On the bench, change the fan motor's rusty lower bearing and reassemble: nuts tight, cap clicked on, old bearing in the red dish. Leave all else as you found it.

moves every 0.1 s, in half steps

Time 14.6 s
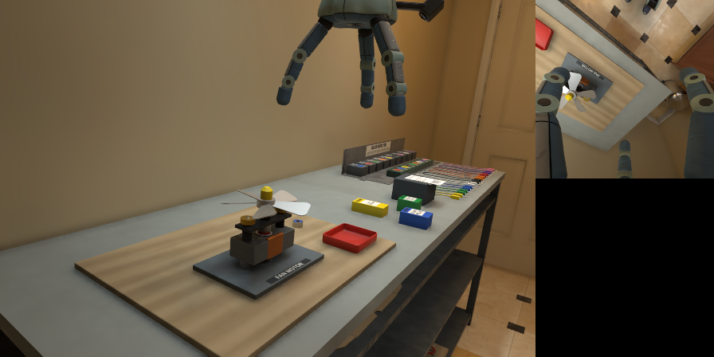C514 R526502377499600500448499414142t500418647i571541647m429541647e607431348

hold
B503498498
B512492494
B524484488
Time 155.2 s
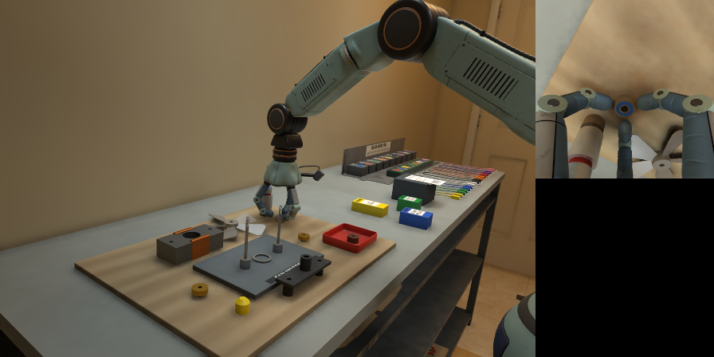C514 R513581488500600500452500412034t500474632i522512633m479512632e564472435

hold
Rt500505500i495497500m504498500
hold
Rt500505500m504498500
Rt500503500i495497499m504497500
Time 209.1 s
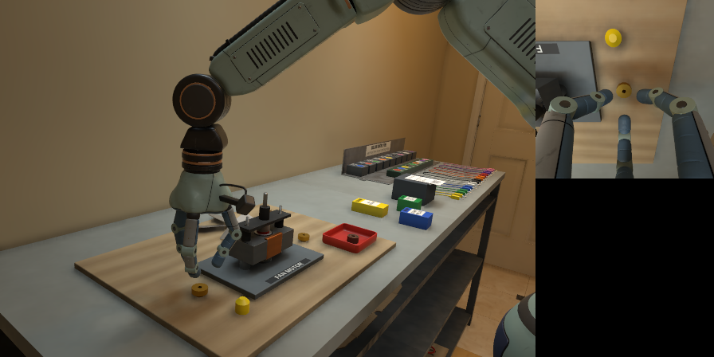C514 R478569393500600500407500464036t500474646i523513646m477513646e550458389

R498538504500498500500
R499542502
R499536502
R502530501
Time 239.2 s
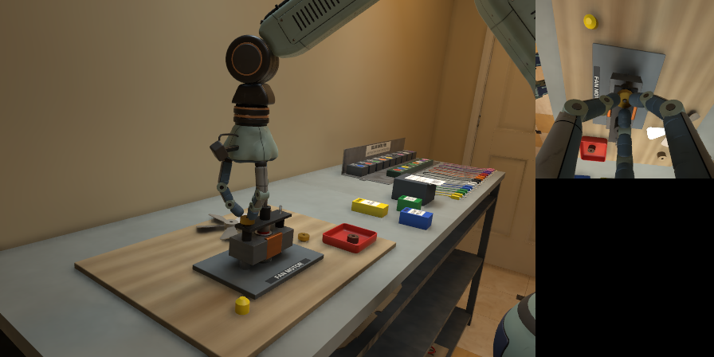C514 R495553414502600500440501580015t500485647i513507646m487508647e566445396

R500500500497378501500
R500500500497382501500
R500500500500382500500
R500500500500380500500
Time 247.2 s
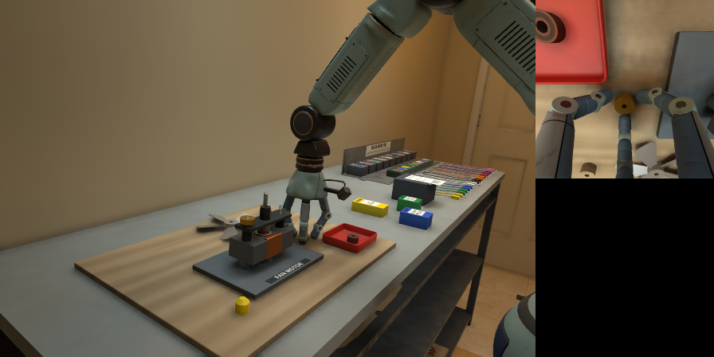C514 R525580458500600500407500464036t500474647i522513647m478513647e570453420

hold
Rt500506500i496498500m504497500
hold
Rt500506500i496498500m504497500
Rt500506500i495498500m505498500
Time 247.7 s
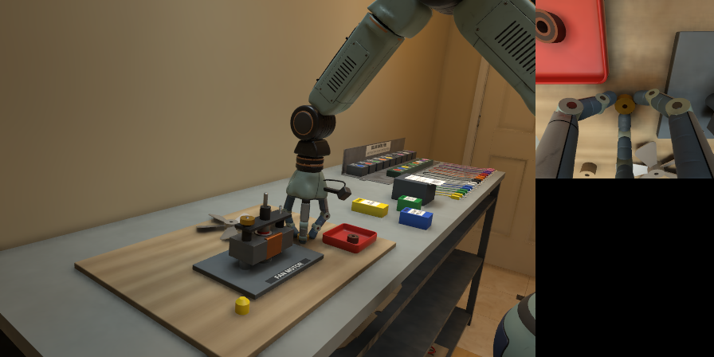C514 R525580458500600500407500464026t500480647i519511647m482510647e570453420

Rt500506500i496498500m505498500
Rt500501500i495497500m501500500
Rt500503498i496497498m504497498
Rt500507496i492495495m508494495
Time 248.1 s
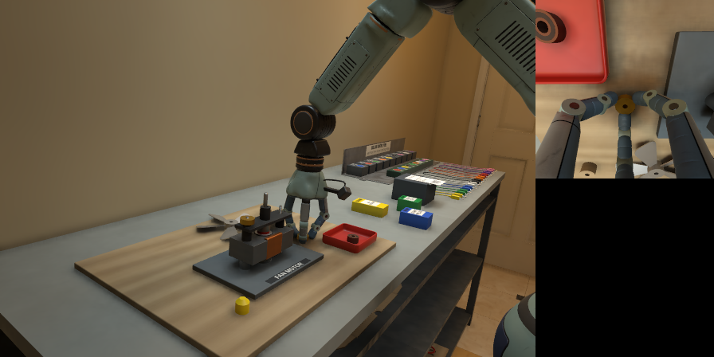C514 R525580458500600500407500464023t500481647i517510647m482510647e570453420

Rt500509495i491494494m511494494
Rt500507497i493496496m509496496
R500498500
R500494500m508495497
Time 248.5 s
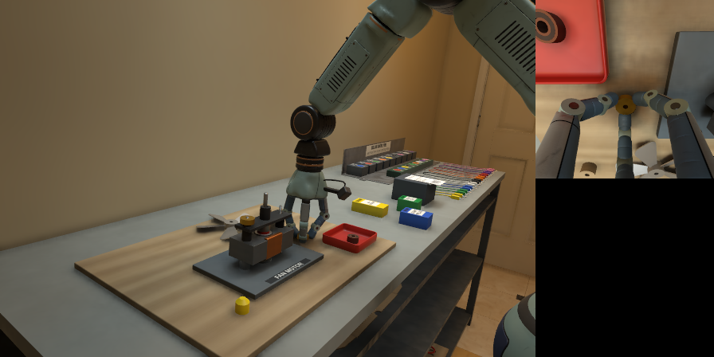C514 R525580458500600500407500464022t500482646i517510646m483510646e570453420

R500486500
R500478500
R500480500i492495496m509495495
hold
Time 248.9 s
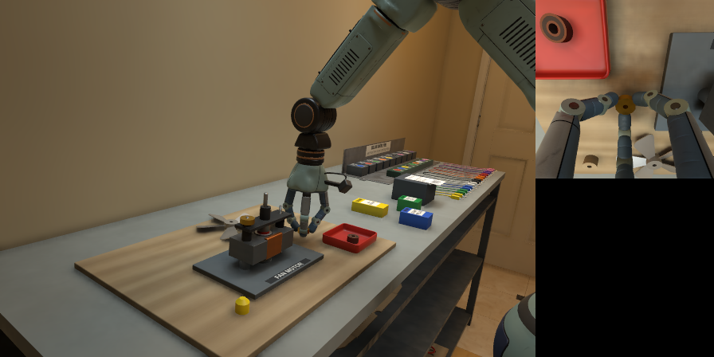C514 R525576458500600500407500464022t500482647i517510646m483510646e572451418

Rt500507497
hold
Ri491495496
R496488494500492500500t500508497i491494496m509494496
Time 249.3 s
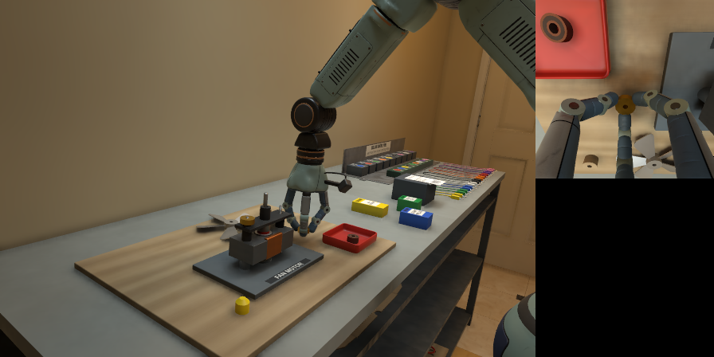C514 R525576458500600500407500463022t500482647i517510646m483510646e572451418

R489470481500478500500
R479448467500462500500m510494496
R470432453500448500500i490494495m510494495
R464424446500440500500
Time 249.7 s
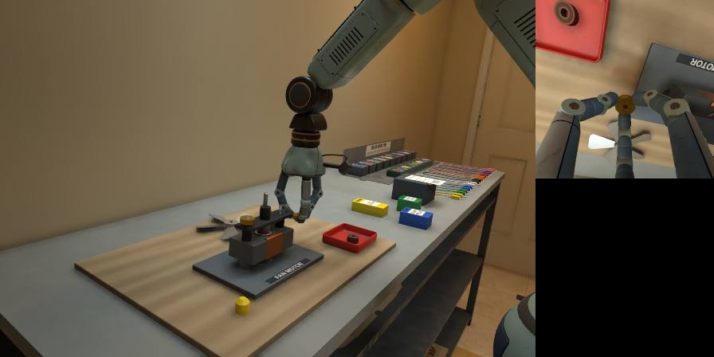C514 R520564450500600501423500436022t500482647i517510646m483509646e574446412

R461420440500438500500t500509496m511494495
R463430441498442499500
R464442443498448499500
R470464453498458499500
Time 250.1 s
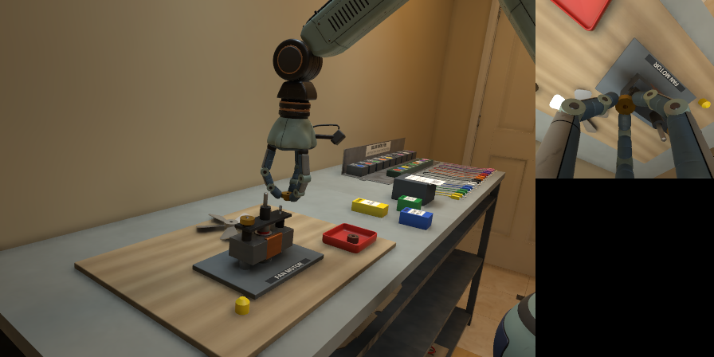C514 R512549437500600501455500410021t500482647i516510646m483509646e577440403

R480492469498470499500
R489508486498484499500
hold
R500502500499500502500
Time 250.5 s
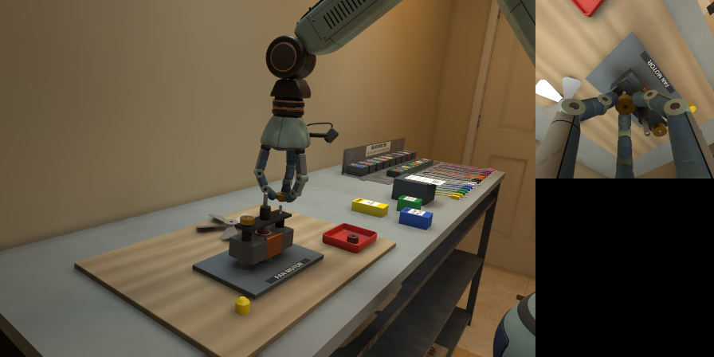C514 R510550434500600500465500406021t500482647i516510646m483509646e576440402

R502500501
hold
R500502500
R497508501
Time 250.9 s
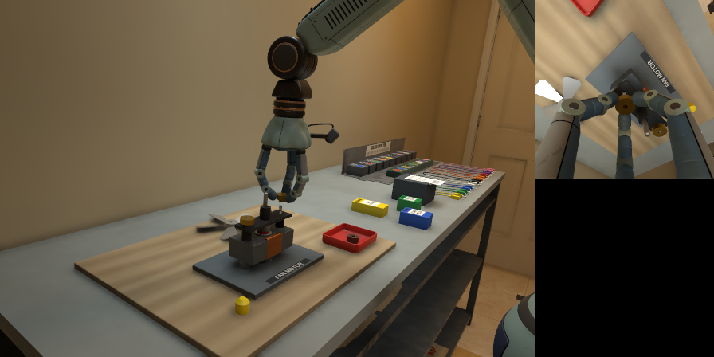C514 R511550434500600500465500406021t500482647i516510646m483509646e576440402

R497514501
R499520502
R500518500
hold
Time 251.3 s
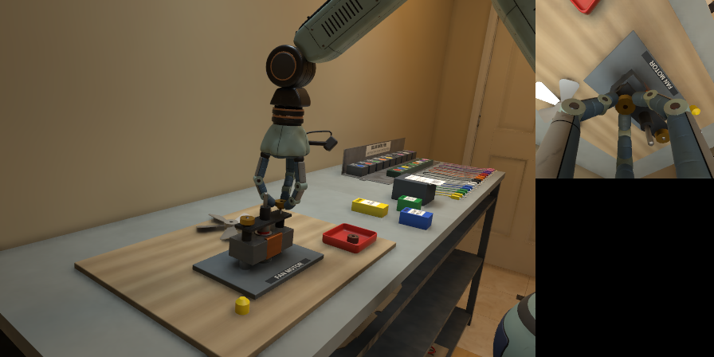C514 R510554434500600500465500406021t500482647i516510646m483509646e575442403

hold
hold
R500506500
R500512500t500507497i492495496m509495496
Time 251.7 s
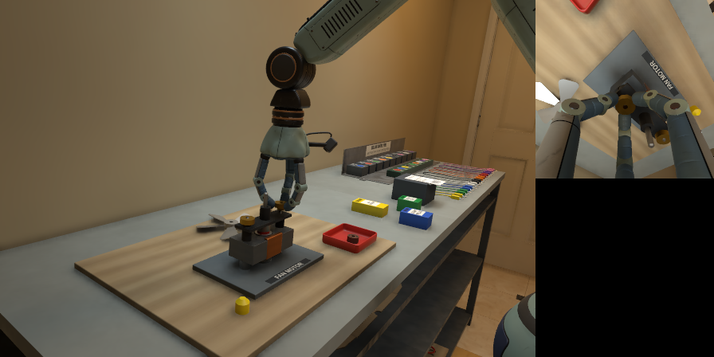C514 R510555434500600500465500406021t500482647i516510646m483509646e574442403

Rt500502499i497498499m503498499
Rt500499500i501501500m499501500
R501500498t500497500i503502500m497502500
Rt500497500
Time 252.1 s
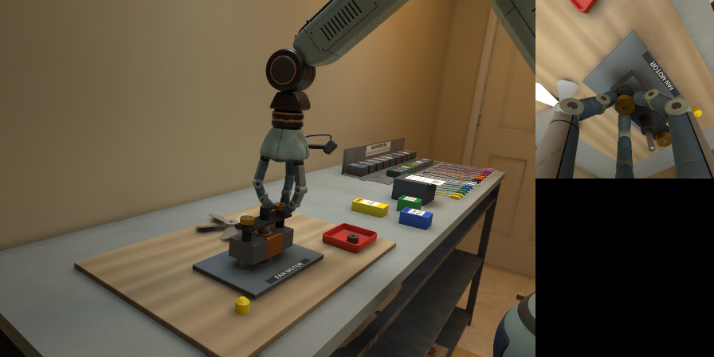C514 R510555434500600500465500406026t500480647i518511646m481511647e574442403

hold
Rt500498500
hold
R500498500
R500486500
R500474500500492500500t500506500i497498500m504498500
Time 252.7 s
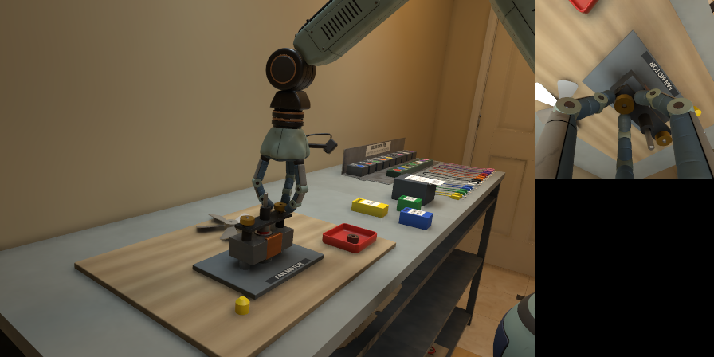C514 R510554434500600500465500406030t500477647i519512646m480511647e574442403

R501480498500454500500
R500492500500412500500i497498500m504498500
R500500500500392500500t500503500i496498500m504498500
R500500500500390500500t500502500i497498500m504498500
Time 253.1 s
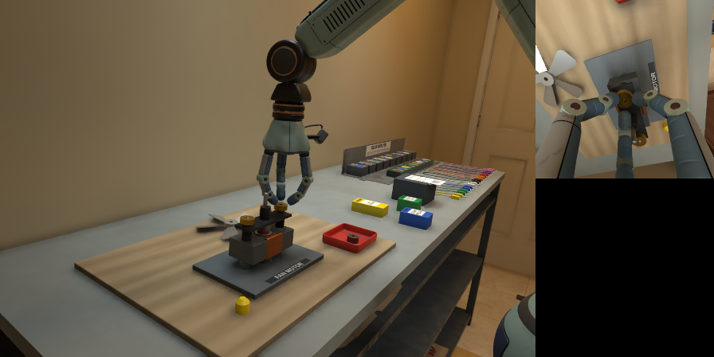C514 R510552434500600500518500402020t500483647i516510646m484509647e575441402

R500500500500388500500t500502499i499499499m502499499
R500500500500394500500t500506498i495497498m506497497
R500500500500432500500t500501500i498499500m501499500
Rt500499501i499499501m500500501
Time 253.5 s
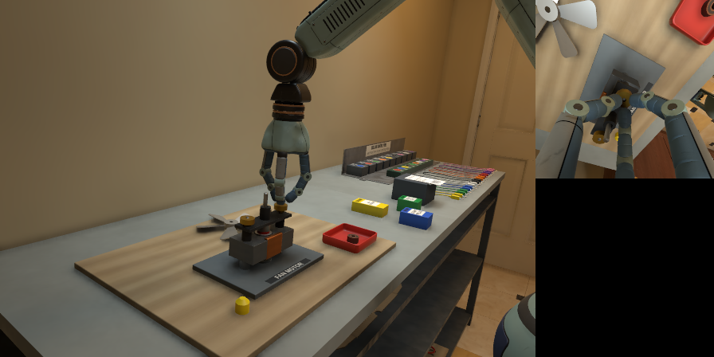C514 R510552434500600500577500436010t500488646i512507645m489507645e576441402

Rt500497501
hold
hold
R500508500
R500516500500508500500
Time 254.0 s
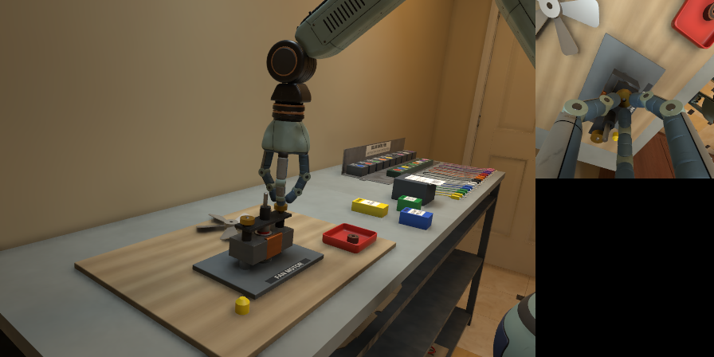C514 R510552434500600500578500437014t500485647i513507646m487507647e575441402

R500512500500546500500
R500508500500588500500
R500508500501608498500
R500508500501610498500
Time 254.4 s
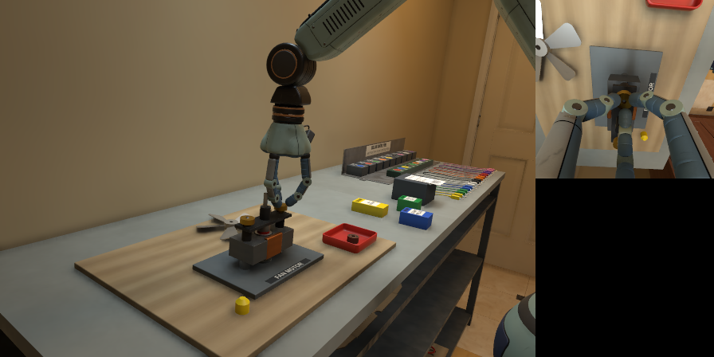C514 R510553434500600500534500406014t500485646i513507646m488508646e575441402

R502508501500612500500m498499500
R502508501500614500500
R502508501501612498500t500499501i500501500m498498501
R502508501501612498500
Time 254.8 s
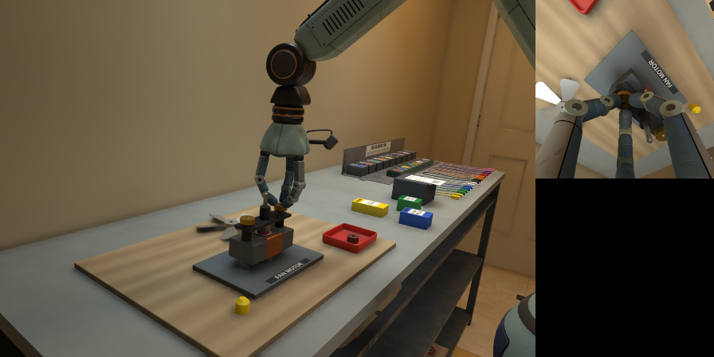C514 R510553434499600500463500407014t500486646i513508646m487509646e575441402

R502508501500612500500
R502508501500612500500t500498501
R502508501501614498500i500500501
R503508499501612498500m498497501
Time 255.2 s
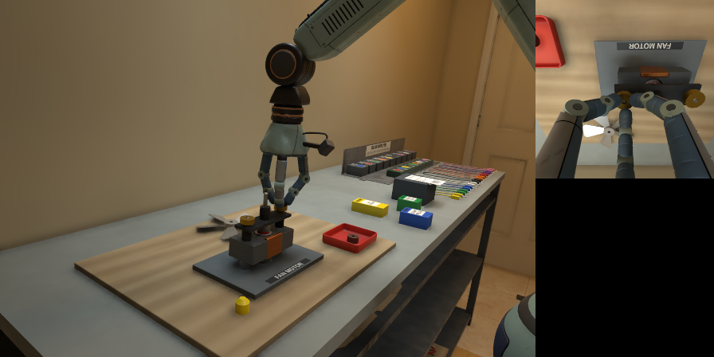C514 R510553434500600501407500464014t500486646i513508646m487509646e575441402

R503508499500614500500i500499501
R504508500500612500500
R504508502500612500500t500498501
R503508499501612498500i501500500m498496501
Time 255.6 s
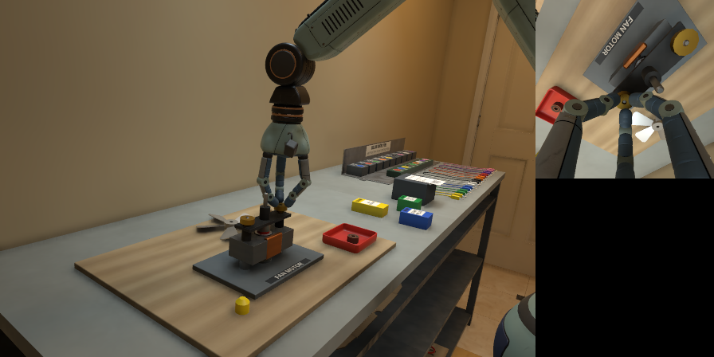C514 R510553434500600501416500555014t500484647i513507647m487509647e575441402

R503508499501612498500
R503508499500614500500m498496500
R503508499500614500500
R504508497500614500500m497496500
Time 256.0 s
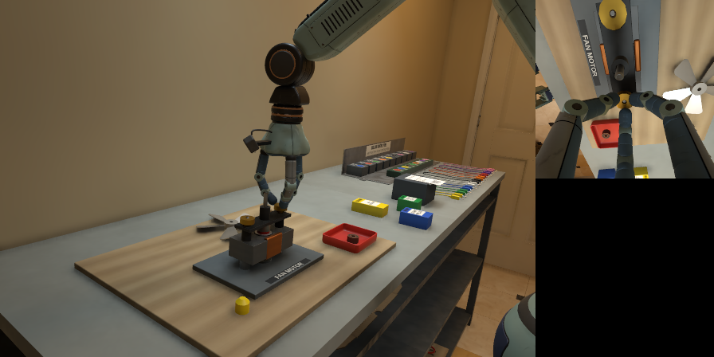C514 R510553434500600501484499599015t500484647i514507647m488508647e574442402

R504508497500612500500
R503508499500614500500t500500499
R501508498500612500500i499501500
R501508498500610500500t500501500
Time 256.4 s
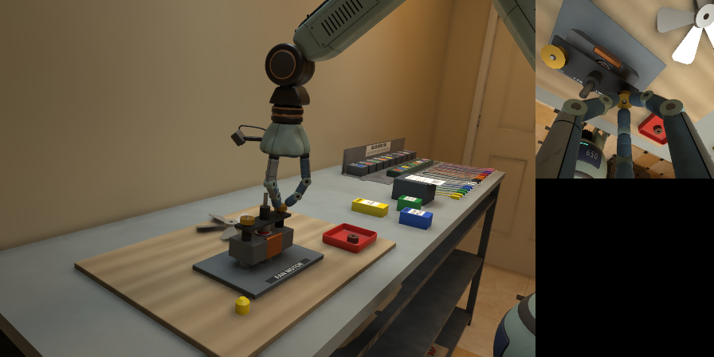C514 R510553434500600500562500578015t500484647i514507647m487506646e575442403

R501508498500612500500t500501500
R501508498500614500500
R501508498500612500500t500501500i499501500m498499501
R501508498500608500500
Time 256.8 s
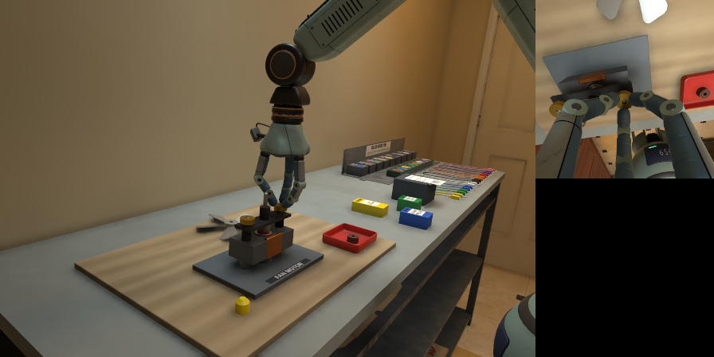C514 R510553434500600500600500508015t500484647i514507646m487506646e575442403

R501508498500568500500t500502499i498502500
R501508498500526500500m498500501
hold
hold
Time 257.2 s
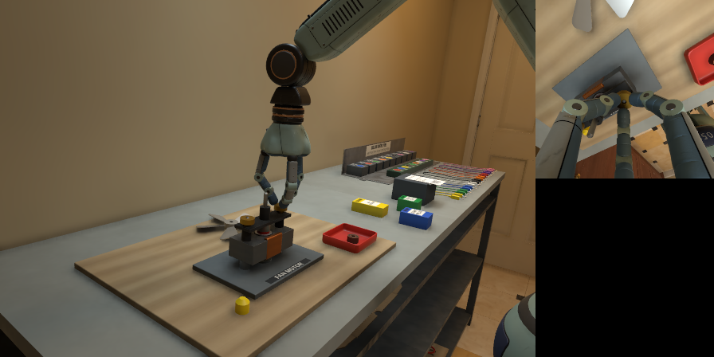C514 R510553434500600500597500477014t500485646i514507646m487506646e575441403

R501502498m498501502
R500496500500492500500
R500494500500450500500m498502501
R500494500500406500500t500499500m501501499
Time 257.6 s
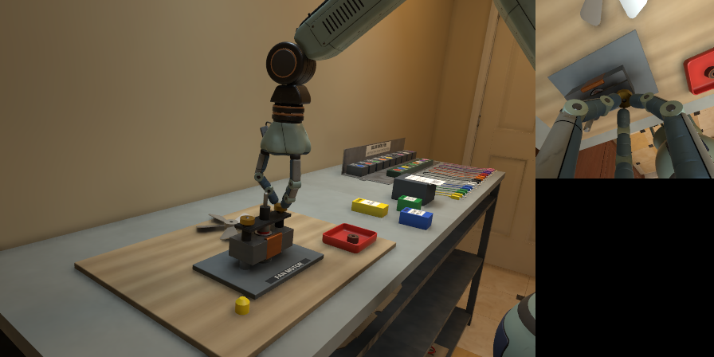C514 R510552434500600500600500503014t500486646i512509646m485507648e575441402

R500498500498384499500i501499500
R500500500498380499500
R500500500500382500500m501500500
R500500500500382500500
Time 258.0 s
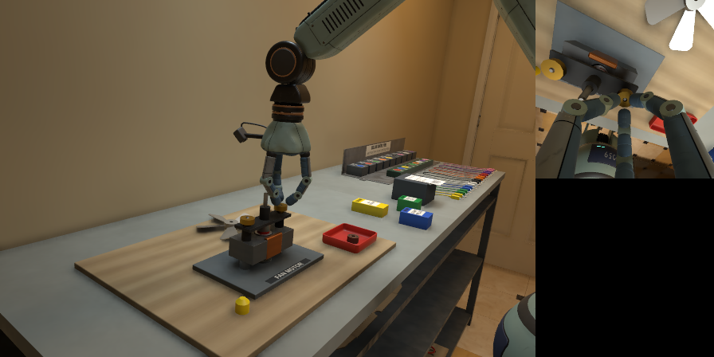C514 R510552434500600500561500579014t500485646i513508646m486507647e575441402

R500500500498382499500
R500502500498378499500
R500502500498378499500
R500500500498380499500
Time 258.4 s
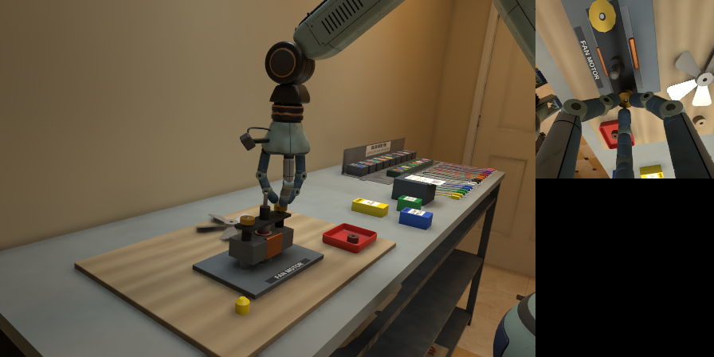C514 R510552434501600500476500597014t500485646i513508646m487507647e575441402

R500500500500382500500
R500500500500380500500
R500500500498380499500
R500500500498380499500
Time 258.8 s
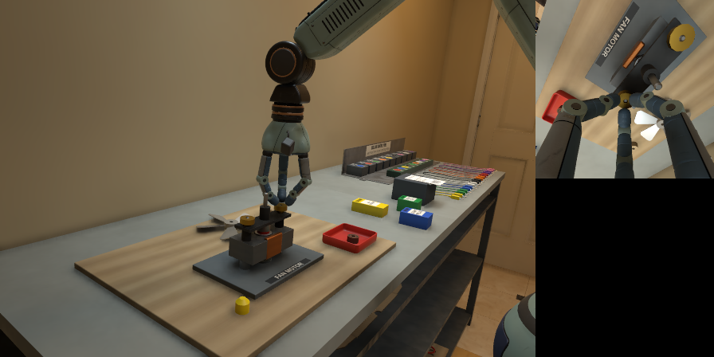C514 R510552434501600500410500543014t500485646i513508646m487507647e575441402

R500500500498380499500
R500500500500378500500
R500500500500380500500
R500500500501380498500
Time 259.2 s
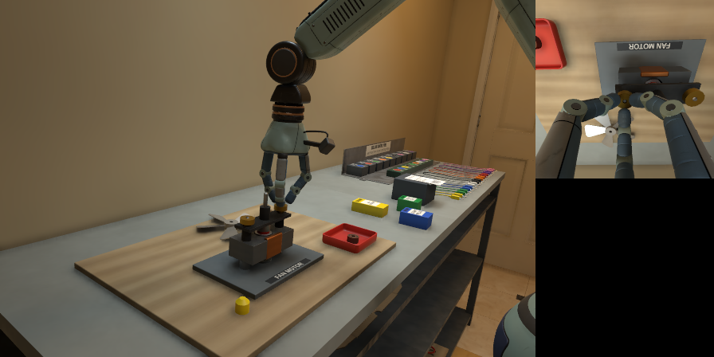C514 R510552434500600501410500456014t500485646i513508646m487507647e575441402

R500500500499380497500
R500502500498378499500
R500502500498378499500
R500500500498380499500
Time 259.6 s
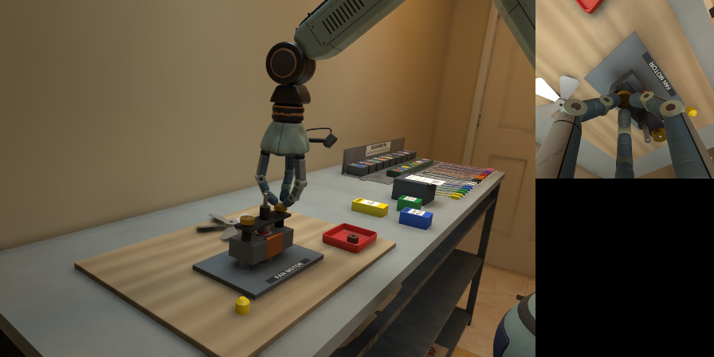C514 R510552434500600500479500402014t500485646i513508646m487507647e575441402

R500500500498380499500
R500500500500380500500
R500500500500380500500
R500500500498390499500
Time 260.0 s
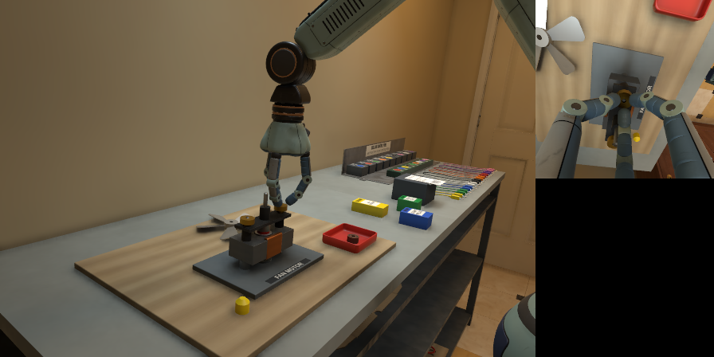C514 R510552434500600500562500422014t500485646i513508646m487507647e575441402

R500506500498428499500
R500512500500482500500
R500510500502546501500
R500508500502594501500t500500501
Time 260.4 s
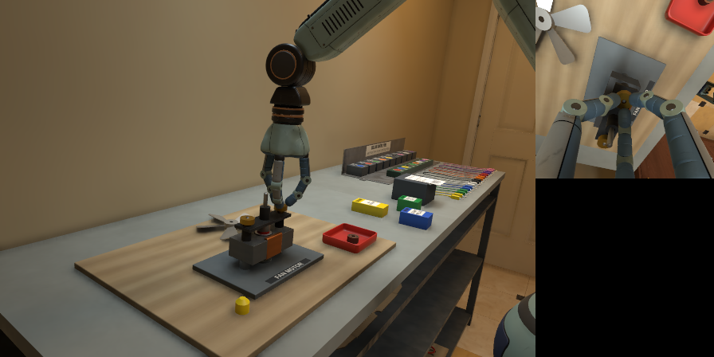C514 R510553434500600500560500420014t500485646i513507646m487507646e575441402

R502508501500618500500
R502508501500624500500
R502508501502624501500m499500500
R500508500501622498500
